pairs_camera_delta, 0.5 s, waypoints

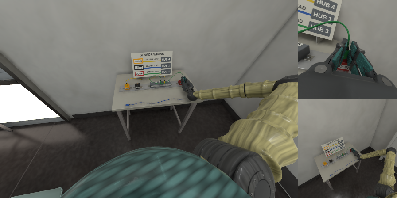R 341 -197 987, -12 -74 66, 99 -9 8, 12. Base. Camera 669, 0 -68 -74

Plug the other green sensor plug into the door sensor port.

position x=+0 y=+7 z=+8 rotation rx=-0.9 ry=+0.0 rz=+0.1 grip=-12 | base forward=+0 left=+0 turn_left=+0.0
